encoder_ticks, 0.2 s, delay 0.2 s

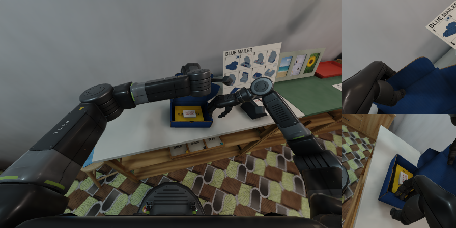R joints 42 47 -27 96 91 -84 -51, 463 -235 894, 3 8 -100, 18 98 8, 30, tips 15 24 125, 21 70 125, 4 69 125, -13 70 121, -28 72 110. L joints 84 1 -80 89 14 -90 80, 575 -104 1029, 49 -1 -87, -87 1 -49, 0, tips 15 -37 124, 21 -51 124, 4 -52 124, -12 -52 122, -27 -56 109. Torso joints 274. Base. Head 0 48. Camera 97 -2 1358, 63 0 -78, 0 -100 0
2527,2581,1738,3137,3082,1088,1466,30,15,24,125,21,70,125,4,69,125,-13,70,121,-28,72,110,2999,2064,1139,3066,2211,1023,2955,0,15,-37,124,21,-51,124,4,-52,124,-12,-52,122,-27,-56,109,274,0,0,2048,2047,2593

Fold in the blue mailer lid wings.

2525,2578,1731,3131,3073,1088,1464,34,15,24,125,21,70,125,4,75,128,-13,70,121,-28,72,110,2970,2071,1033,3098,1983,1020,3065,0,17,-56,116,20,-43,121,4,-49,122,-12,-49,120,-27,-54,108,275,0,0,2048,2048,2593
